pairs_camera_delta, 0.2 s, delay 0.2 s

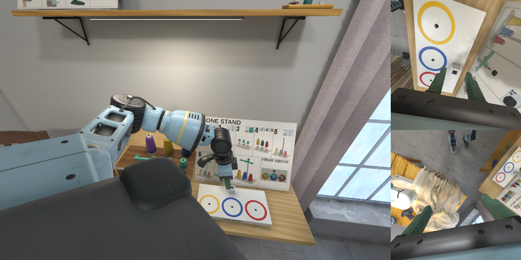R 381 114 80, 0 82 57, -61 -45 65, 110. L 132 207 665, 22 82 53, 9 -55 83, 42. Base. Head 53 34. Camera 637, 0 -83 -56

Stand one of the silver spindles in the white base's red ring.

R: position x=+0 y=+0 z=+0 rotation rx=+0.0 ry=+0.0 rz=-0.1 | L: position x=-97 y=-33 z=-10 rotation rx=-1.7 ry=-10.0 rz=-2.6 | base forward=+0 left=+0 turn_left=+0.0
